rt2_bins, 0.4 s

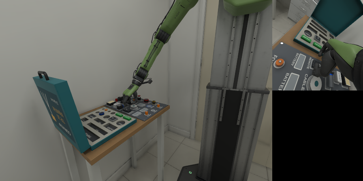R 189 -521 851, -2 -9 -100, 96 -27 1, 16, tips 17 25 106, 17 68 108, 6 44 74, -10 40 66. Base. Camera 755 -47 1159, -77 -57 -27, -58 81 -6

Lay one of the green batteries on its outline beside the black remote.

0 128 128 128 128 128 128 212 128 128 128 128 128 128 128 128 128 128 128 128 128 128 165
